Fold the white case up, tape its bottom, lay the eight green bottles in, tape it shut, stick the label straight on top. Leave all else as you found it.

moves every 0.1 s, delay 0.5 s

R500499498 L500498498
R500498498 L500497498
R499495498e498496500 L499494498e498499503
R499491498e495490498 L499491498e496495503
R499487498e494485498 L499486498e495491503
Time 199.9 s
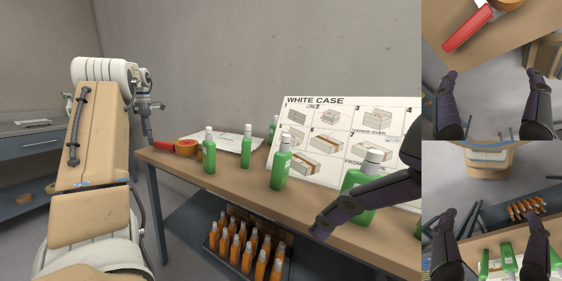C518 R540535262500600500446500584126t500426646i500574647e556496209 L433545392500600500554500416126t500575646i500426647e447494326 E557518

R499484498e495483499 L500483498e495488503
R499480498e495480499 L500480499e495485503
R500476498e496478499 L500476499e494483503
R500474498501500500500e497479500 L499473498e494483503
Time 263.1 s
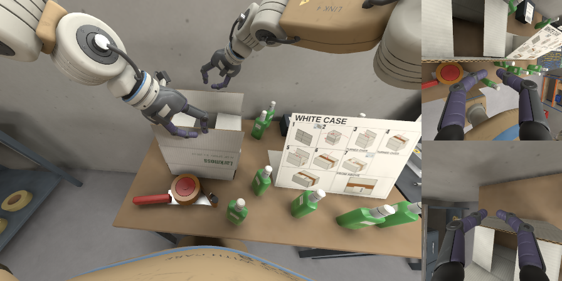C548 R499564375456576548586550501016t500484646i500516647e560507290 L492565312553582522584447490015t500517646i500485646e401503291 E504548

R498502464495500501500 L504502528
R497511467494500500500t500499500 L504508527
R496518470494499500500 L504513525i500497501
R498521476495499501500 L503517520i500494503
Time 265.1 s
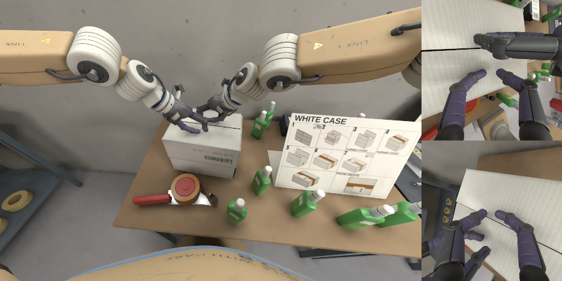C548 R496580352451577540587548513015t500483646i500515646e573507290 L492580334555581521583450474022t500517646i500478649e403515297 E504548

R506486500 L495486497i500513497
Ri500496499 L500497499i500509498
Ri500498499
hold
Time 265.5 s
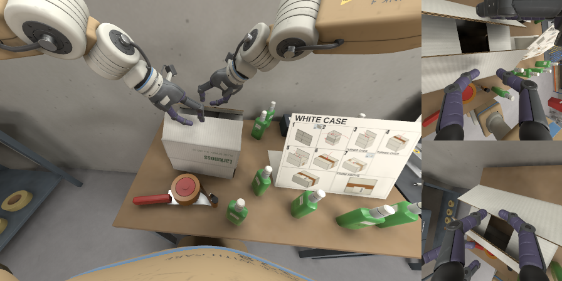C548 R500563356451576542587548514021t500483646i500521648e575499286 L488564329555581521583450474030t500517646i500470650e399507292 E504548

hold
L499501496495494498500t500512500i500488500
L498504494489486495500t500520500i500480500
L496507492482479493500t500517500e492509500
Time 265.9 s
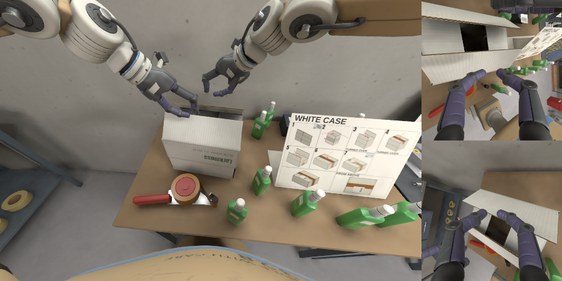C548 R502560356451576542587548514017t500483646i500517647e575498285 L486561329555581520583450475017t500517646i500483647e398506290 E504548

L494509491478475492500
R501499498 L494511490476472491500
L494511490476471491500
L494511490475471492500
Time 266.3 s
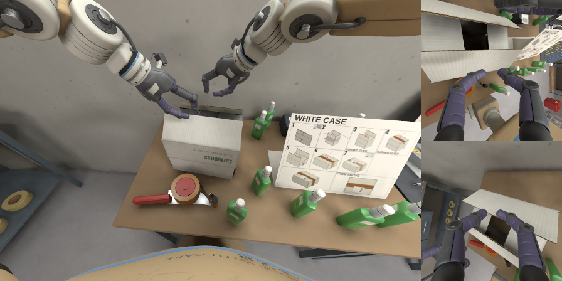C548 R502560356451576542587548514016t500483646i500516647e575498285 L486562328556580520583446486036t500527646i500475647e396507291 E504548

L494510490475472493500
L494511489474472493500
L494511490475473493500
L494512490475472493500e490513496
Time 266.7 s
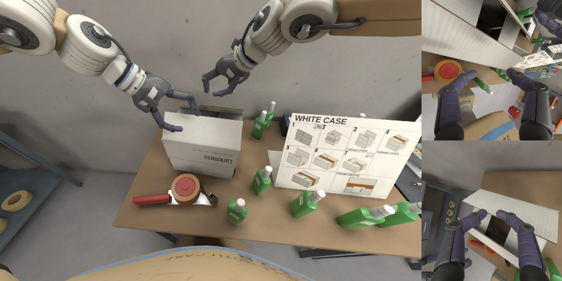C548 R502560356451576542587548514016t500483646i500516647e576498285 L483566324559579516571440537055t500536646i500464647e391513290 E504548

L495511490475473493500e489512495
L494511489474472493500
L494512489473472494500
L494512489473473494500
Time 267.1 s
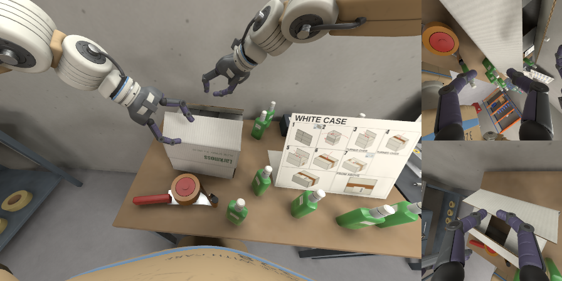C548 R502560356451576542587548514016t500483646i500516647e576498285 L480571321562577512540456580055t500536646i500464647e387519289 E504548

L494512490474474494500
L494512490473473494500
L494512490473474495500
L494513489473474495500
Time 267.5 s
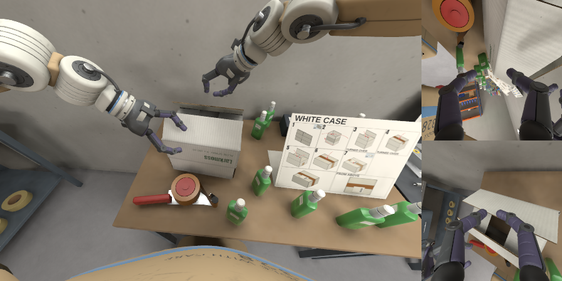C548 R502560356451576542587548514016t500483646i500516647e576498285 L477577317566575509500488599055t500536646i500464647e382525286 E504548

L494513490473474495500
L493513489472473495500
L493513490472474496500e490508491
L493514490472474495500e491508488
